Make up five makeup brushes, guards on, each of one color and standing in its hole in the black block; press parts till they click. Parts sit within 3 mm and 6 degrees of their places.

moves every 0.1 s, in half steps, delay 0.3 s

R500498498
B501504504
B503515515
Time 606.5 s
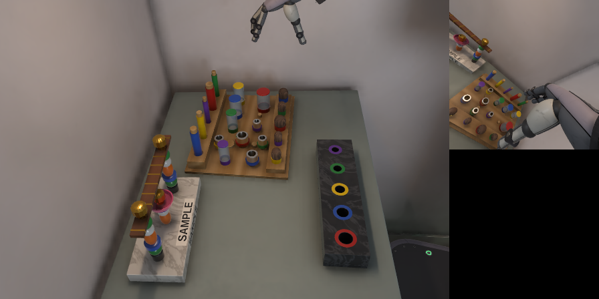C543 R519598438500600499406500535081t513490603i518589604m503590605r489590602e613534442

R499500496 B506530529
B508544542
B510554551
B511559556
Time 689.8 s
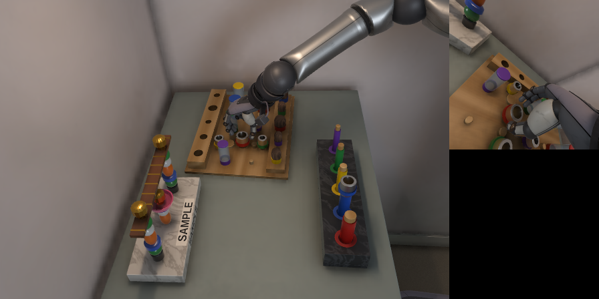C543 R496659436500600500414500551038t513514605i520564605m505564605r492534555e584587443

Rt500504500i500496500
Rt500504499i500499499m500498499
Rt501508498i499497499m500497498r500500498
R502496499t501511497i499496499m500496498
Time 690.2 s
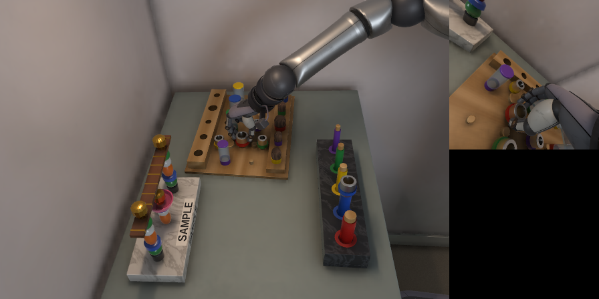C543 R496661436500600500414500551027t513519605i520558606m505559606r492534555e584588442

R502482496i499495499r500500497
R505462494500498500500t500510498i499494499m500494499
R512436479500494500500i499493499r500500498
R521414462500490500500r500500498
R537404435500486500500r500500498e536454518
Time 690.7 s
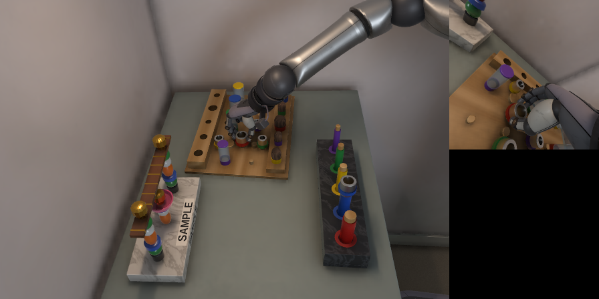C543 R496661436500600500414500551025t513521604i520558605m505559605r492534553e584588442

R549402414500480500500e539456519
R558410397500476500500t501511497i500495498r500500498e537462517
R566420387500472500500
R569432382500470500500
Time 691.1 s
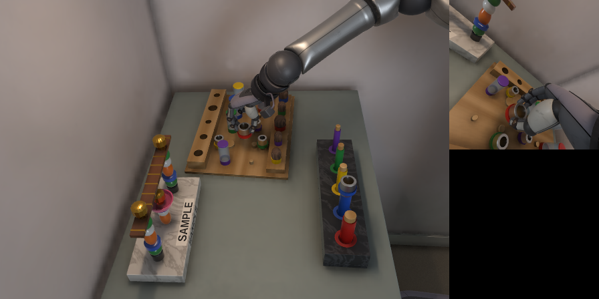C543 R498649431500600500412500547025t513520604i520557606m505558605r492534550e587582444

R570440376500468500500i499495499r500501499
R573446374500468500500
R574452371499468498500
R574456371500468497500e494470482
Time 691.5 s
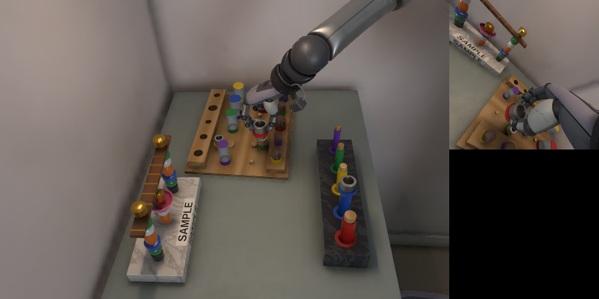C543 R508636414499600500406500534025t513520604i520557605m505558605r492534549e593576446

R572462369500468497500t500511498m500495498r500501499e485472476
R574466368500468500500
R574472368500468500500
R575482370500468500500
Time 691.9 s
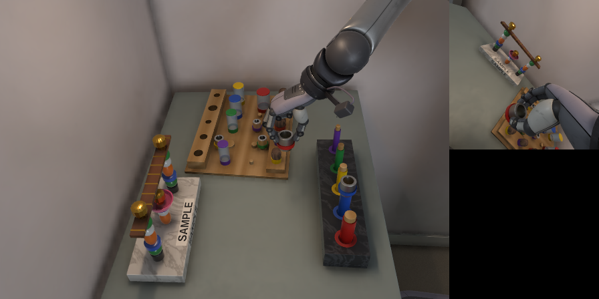C543 R520628394500600500401500516025t513521604i520558605m505558605r492535548e594570445

R572496375499470498500
R562516389499474498500e458486454
R549532412499478498500
R533542441
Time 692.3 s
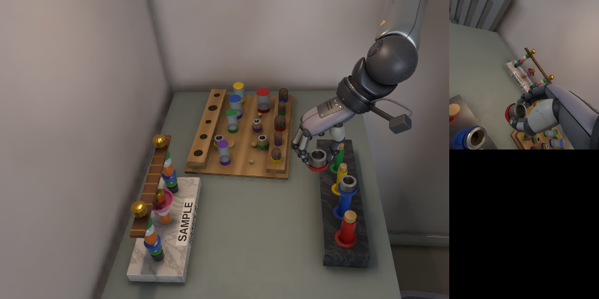C543 R531623373500600500400500499025t513521604i520557605m505558605r492536547e590565439

R518540467500492500500
R509528486500496500500
R504516495
hold
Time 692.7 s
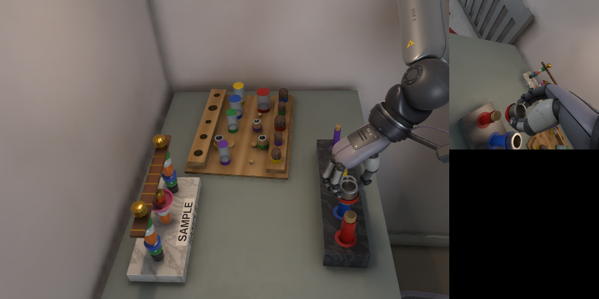C543 R540627358500600500401500486025t513521604i520557605m505558605r492536547e584563432

hold
hold
R500498497
R500500497t501513497i499494499m500494498
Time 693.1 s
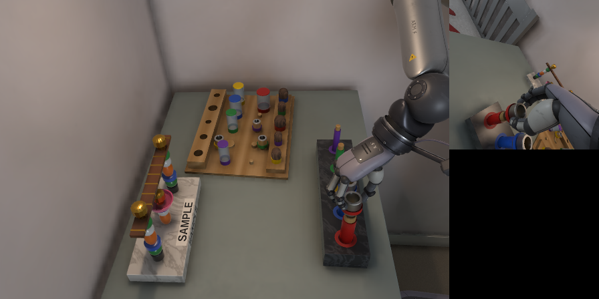C543 R541631356500600500401500484025t513521604i520557605m505558605r492536547e582564430

R500506497501500502500m500493498
R502512496i499493498
R503518498
R502518499t501514496
R502518499
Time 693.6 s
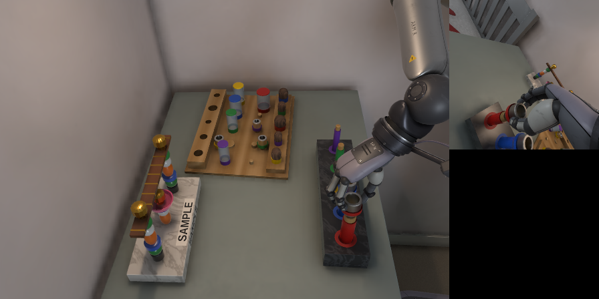C543 R541631356500600500401500484024t513521604i520557605m505558605r492536547e582564430

R502518499
R502516499
R500516500
R500518500502500499500
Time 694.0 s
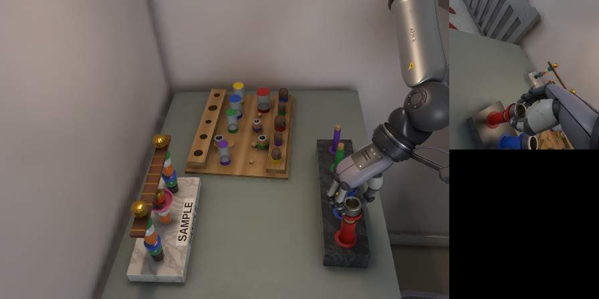C543 R541634356500600500401500484024t513521604i520557605m505558605r492536547e580565430

R500520500
R500524500502500496500
R501530502
R500534503501500494500
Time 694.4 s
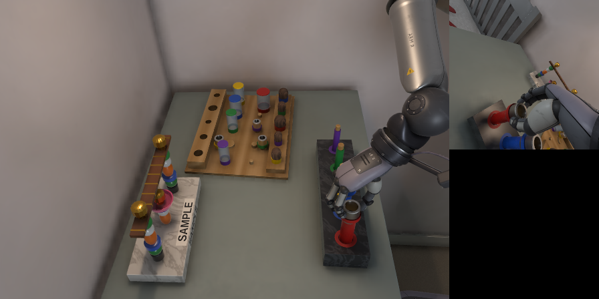C543 R541636356499600500401499484024t513521604i520557605m505558605r492536547e580566429

R501536504
hold
hold
hold
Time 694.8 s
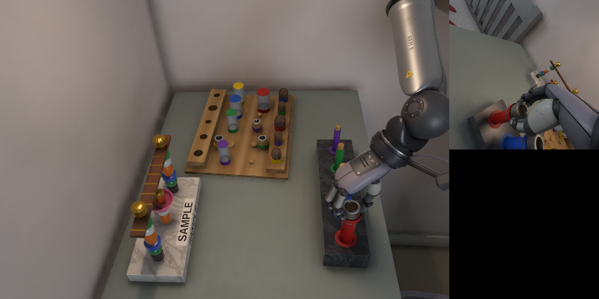C543 R541638356500600500401500484024t513520604i520556605m505557603r492536547e579567429

R503520500e494512499
R503512498500500497500t501511498i500496500m500496501e496510501
R503504498t500504499i500499500m500499500
R503500498500500500500t500499500i500501500m500501500
R503498498t500498500i500502500m500502500
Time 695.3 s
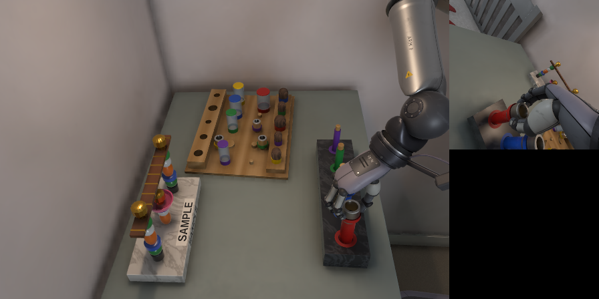C543 R541638356499600500401500484024t512520604i520556604m505557603r492536547e579567429

Rt500497500i500503500m500503500
Rt500496500i500504500m500504500
R500498497
R499486498i500504500m500503501r500499502
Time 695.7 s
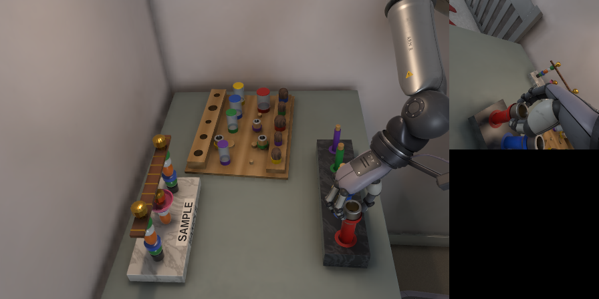C543 R541638356499600500401500484027t512518604i520558605m505558603r492536547e579568429

R498472501500502500500t500501500i500501500m501504502r500498508
R492456513500506500500t501506500i500498500m501501502
R487446530500512500500t500502500i500499500
R474452559500522500500t500504500i500499500m500499500
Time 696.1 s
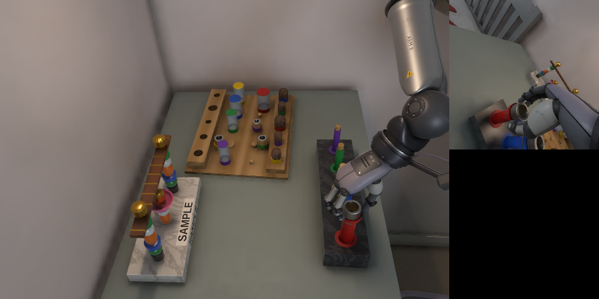C543 R541637356500600500401500484035t512514604i520562605m505562603r492536547e579567429

R463466587500530500500t500499500i500501500m500499500r500500501e544502547
R452486610500538500500e544516552
R448502621500542500500e541524552
R446516625500544500500e535528544
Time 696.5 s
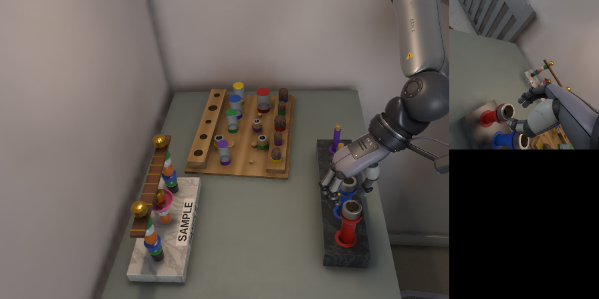C543 R539630360500600500401500489032t513518604i520561605m506563605r492534555e584564432

R446524625500546500500e529530539
R447530624501544502500e524530532
R447534624503544500500e517528527
R447536624503544500500e513528520
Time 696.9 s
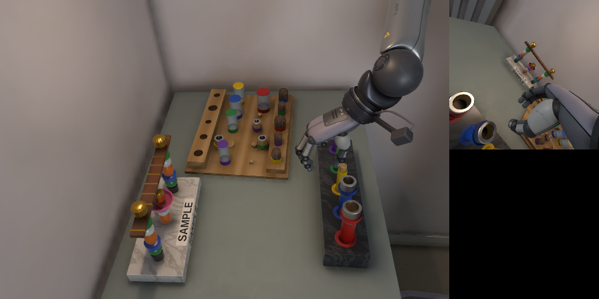C543 R531629378500600500401500511032t513517604i520562605m506562605r492534555e590567441

R449540622502544499500
R448544621500544500500
R448548618501542502500
R452554613501540502500
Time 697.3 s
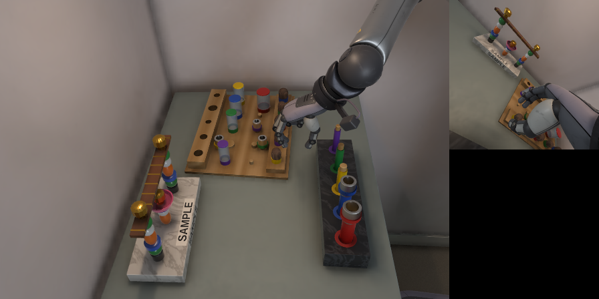C543 R522634399500600500406500535033t513517604i520562605m506562605r492534555e594572445

R454558603501536502500
R464560586501530502500
R472558566501524502500e480536497
R483552540500516500500
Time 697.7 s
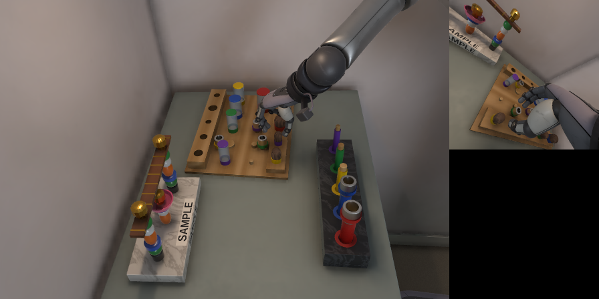C543 R514642418500600500417500556033t513517604i520562605m506562605r492534555e593576447

R491542522
R496526508
hold
hold
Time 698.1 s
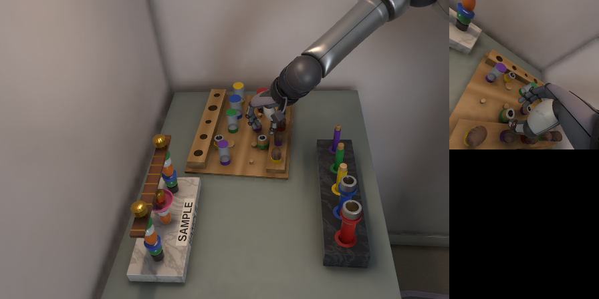C543 R509650430500600500426500567033t513517604i520562605m506562605r492534555e590581446

hold
hold
R502508499501502502500
R502518499
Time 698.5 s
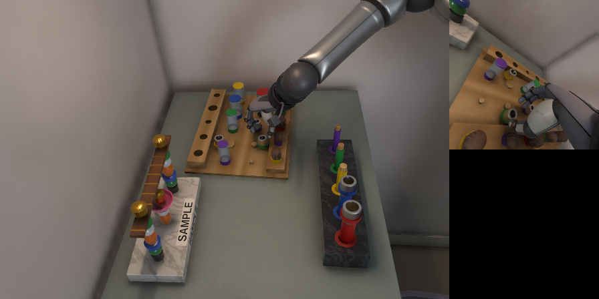C543 R508655432500600500428500569033t513517604i520562605m506562605r492534555e589583446

R502528499
R502532499t500503500i500497500m500496500
R502526499t500507501i500493501m500493501
R503518498t500504500i500499500m500499500r500500499
Rt500501500i500499500m500498500r499500500
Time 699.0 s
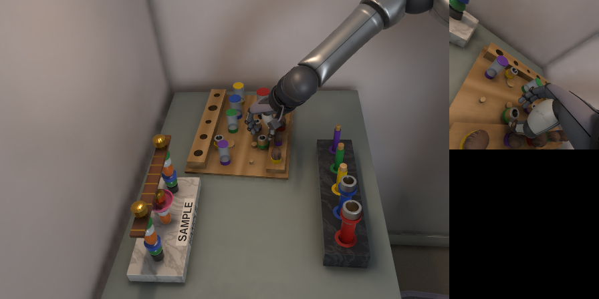C543 R508657432500600500428500570033t513517604i520562605m506562605r492534555e588584445

R500502497t500504500i500495500m500495500r500500501
R500500497t500504500i499496500m500497500r500501500
Rt500508498i499495499m500496498r500500498
Rt501511497i499495499m499495498
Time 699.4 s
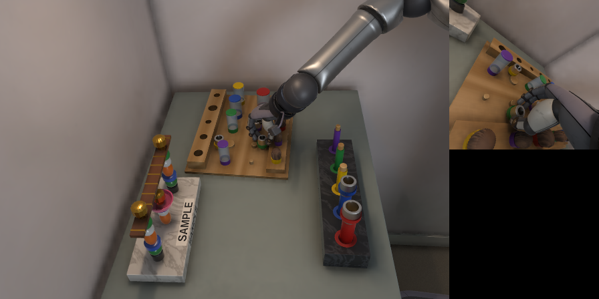C543 R508661432499600500428500570025t513521604i520559605m506559605r492534555e588585445

R502496499r500500498
R502482499i500495499r500500498
R503464498i499494498m500495498r500500498
R507436492t501510497m500494498r500500498
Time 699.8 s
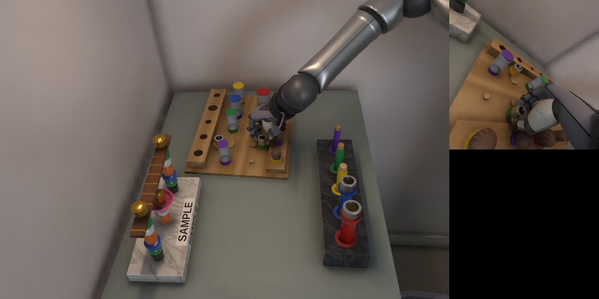C543 R508661432500600500428500570017t513525604i520555605m505555605r491534554e588585445

R517412485r500500498
R531394472t501509498i500496499m500496499r500500498e535458514
R551390458t500507498i500497499m500497499r500500498e546458518
R572400439502498499500r500501498e549460519
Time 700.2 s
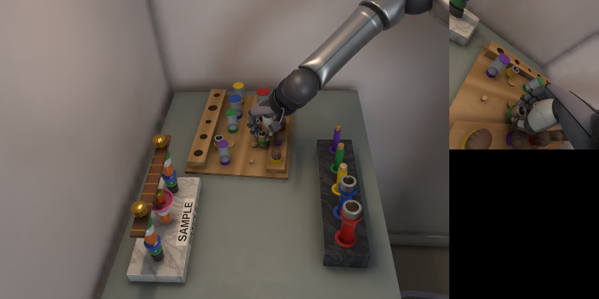C543 R508657432499600500428500570017t513525604i520554605m505554605r491534552e589583445

R590416426t500508498i499496499m500496499r500501498e546464516
R601432418t501509498e542470513
R607444413t501511497i499495499m500495498r500501499
R607454413499498498500r500501499
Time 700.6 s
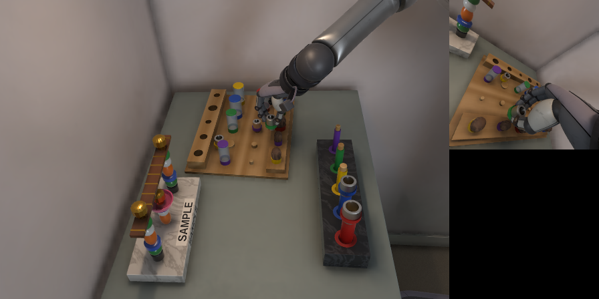C543 R515641426499600500428499570017t513525604i520554605m505554605r491534549e595576448

R606462414m500494498
R595478423
R581494435502498499500
R557510453e491496494
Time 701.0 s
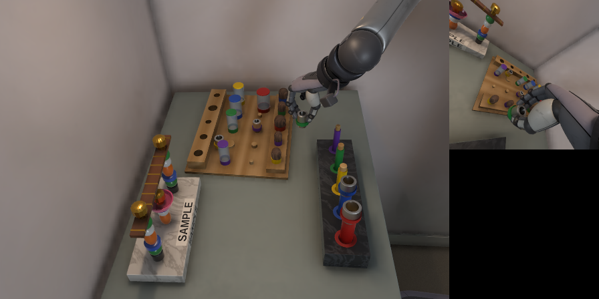C543 R531630413499600501428499569017t513525604i520554605m505554605r491536548e601571450

R535520469
R517520485499500498500
hold
R502504496
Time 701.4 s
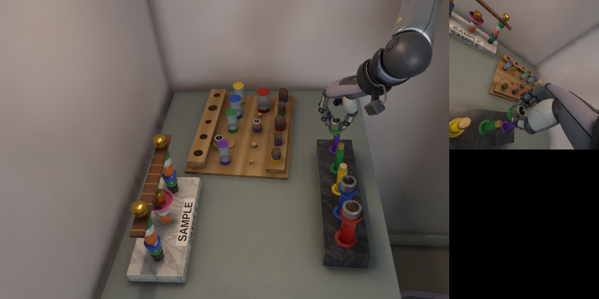C543 R545628402499600501427499568016t513525604i520554605m505554605r491536547e602568448

hold
hold
hold
hold
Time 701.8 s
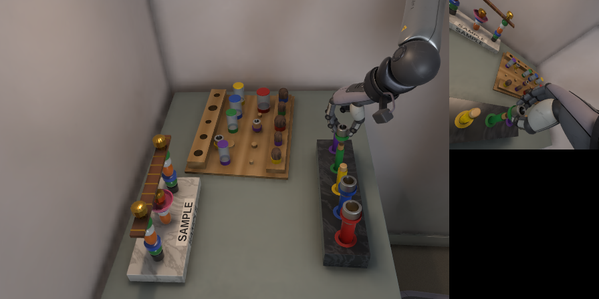C543 R547631401500600500427500568016t513525604i520554605m505554605r491536547e601569448

hold
R499500498
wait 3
R501504494505500504500t500512497i499494498
R501508492509500506500i499493498m500493498
R501510492t500513496m500493497
R501510494t501513496
R502510496503500500500
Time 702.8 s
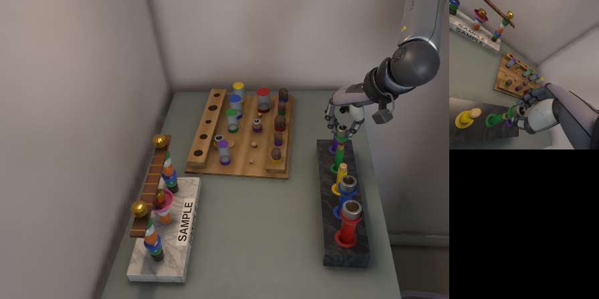C543 R547631401499600501427499568016t512525604i520554605m505554605r491536547e601569448

R502510499
R500512497
R500514497
R500514497
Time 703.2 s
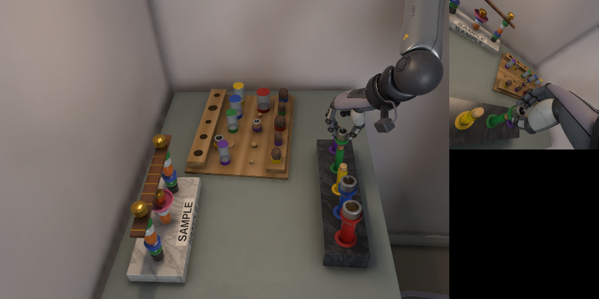C543 R547633400497600504427495568016t512525604i520553605m505554605r491536547e598569447

R502514499
R500516500499500498500
R500518500
R500518500499500496500
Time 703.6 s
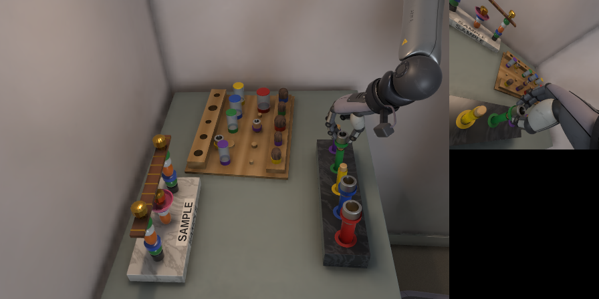C543 R547635400497600505427495568016t512525604i520553605m505554605r491536547e597569446

R503522500
R501528502
R501530502499500496500
R501530502
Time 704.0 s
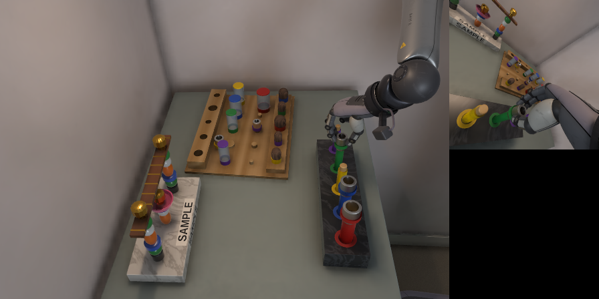C543 R547637400498600504427495568016t512525604i520553605m505554605r491536547e597570447

hold
hold
hold
R502518499
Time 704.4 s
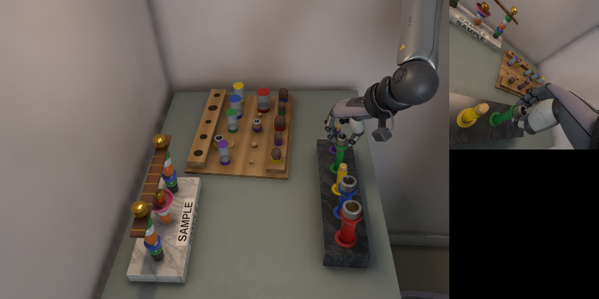C543 R547638400498600504427496568016t512525604i520552605m505554603r491536547e597570447

R500510497499500498500t502510498i499496499m500496500
R500504497500500500500t501503499i500499500m500498500
R499500496501500502500t500499500i500501500m500501500
Rt500498500i500502500m500502500
Rt500497500i500503500m500503500
R500500497t500496500i500504500m500504500
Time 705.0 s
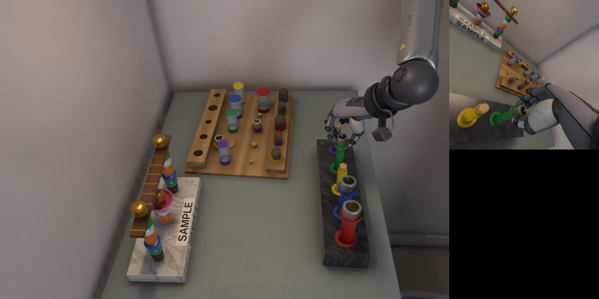C543 R547638400498600504427496568016t512524604i520553605m505554604r491536547e597570446

R500498497t500496500
R499484498
R497470502i500503500m500501501r500499503
R486454515m500501501r500498505
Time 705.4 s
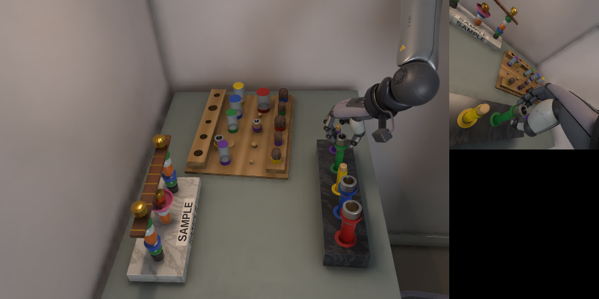C543 R547638400498600505427495568024t512520604i520557605m505558604r491536547e596570446

R473446530t501499500m500502501r500498506e534498519
R452456556497498500500t501499501r500499505
R433474577i500501501
R419498595497496500500r500500502
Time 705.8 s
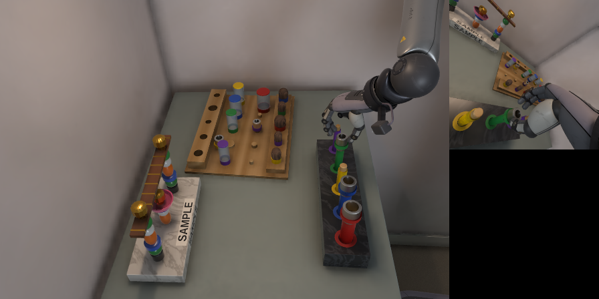C543 R546633401498600505427495568028t512519604i520560605m505559604r491534551e598568447

R412518603499496498500i500501500
R408532605499496498500
R410542607
R411550605497496500500e482532503
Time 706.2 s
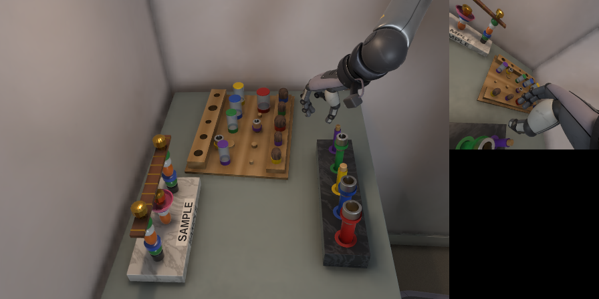C543 R535629414498600503426497567031t512518605i520561606m505561605r491534555e604571451

R412556603e474534499
R417562596
R424568589498498501500
R436570572
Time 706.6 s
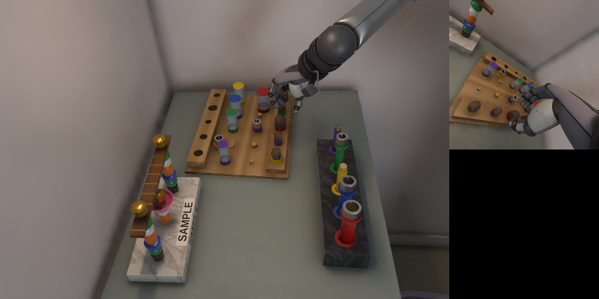C543 R521636431500600501424499566031t512518605i520561605m505561605r491534555e603575452

R453570554500498500500
R469560533
R485548516
R494530505
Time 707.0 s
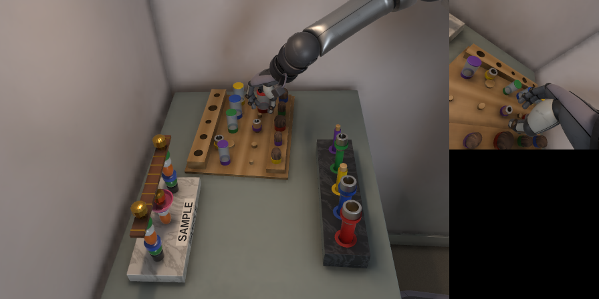C543 R509647445500600500424500565031t512518605i520561605m505561605r491534555e597580450

hold
hold
hold
hold
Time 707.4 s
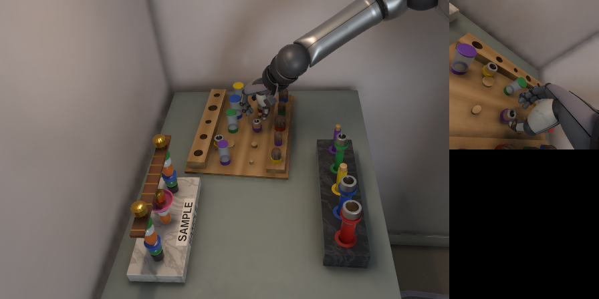C543 R506655448501600500423500564031t512518605i520561605m505561605r491534555e593583449

R502508499498498501500
R502518499
R502528499
R502530499t500505499i500496500m501497500
R500524497t500506499i500490500m501491500
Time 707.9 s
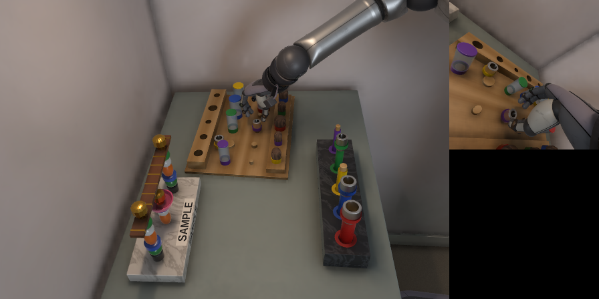C543 R506655448500600500423500564031t512518605i520561605m505561605r491534555e593584448

R500516497t500506500i500495500m500496500
Ri500495500m500496500
Rt500503500i500497500m500497500
R502500499t500499500i500499500m500500501
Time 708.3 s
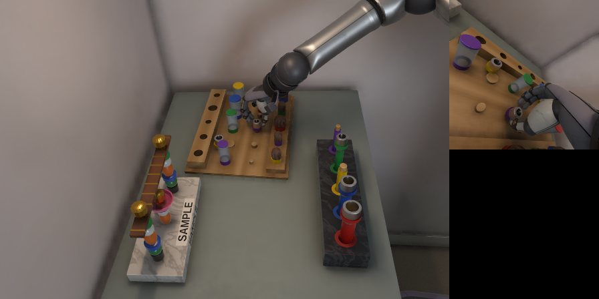C543 R506660448500600500423500564024t512521604i520557605m506557605r491534555e592586448

Rt500504499i499499500m500499500
Rt501509498i499497499m500498499r500500498
R500496497t501511497i499496499m500496498
R500484497i500495498r500500497
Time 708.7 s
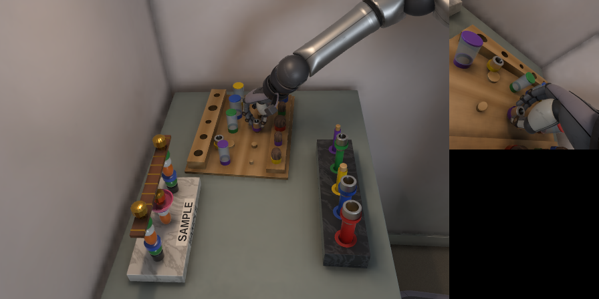C543 R506661448500600500423500564017t513524605i520553605m506554605r491534555e592586448

R504464495t501510497i499494498m499494498e509492506
R512436489500502500500r500500498e527480513
R526412481r500500498
R545394464500504500500r500500498
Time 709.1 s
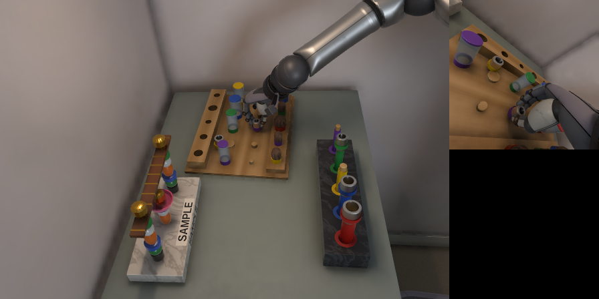C543 R506661448500600500423500564015t513526604i520553605m506554605r491534553e592586448

R566392448500504500500
R586402434500506500500t500510497r500501498
R597416426500506500500
R607430419500508500500e563488521
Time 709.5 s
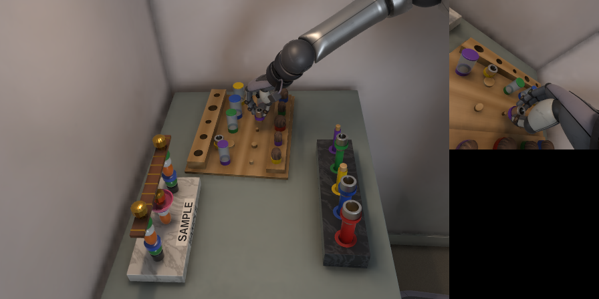C543 R509649446500600500424500565014t513526604i519553605m505553605r491534551e597582450

R611442415502508499500r500501498
R613452414502508499500
R610462414500508497500
R599478422499506498500
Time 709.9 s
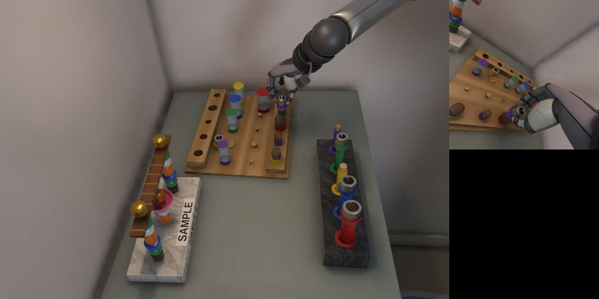C543 R523635435499600500426500567014t512526604i519553605m505553605r491535549e607576454

R586494434499506498500
R562510452
R539520469
R518518484
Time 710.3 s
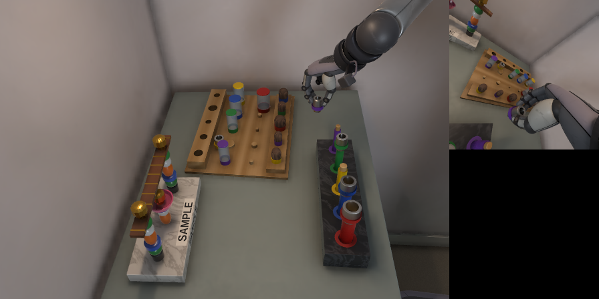C543 R540628422499600500429499570014t512526604i519553605m505553605r491535547e614575456

R507512492
hold
hold
hold
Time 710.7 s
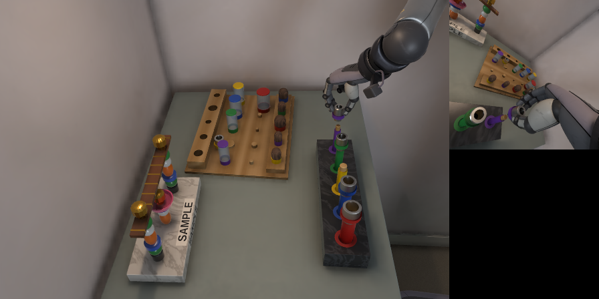C543 R549630416499600500430500571014t512526604i519553605m505553605r491535547e615575456

R501504494503500500500t500511497i500494498r500501500
R501510494t500512496i500493498m500494497
R501512494506500501500
R499512496503500500500
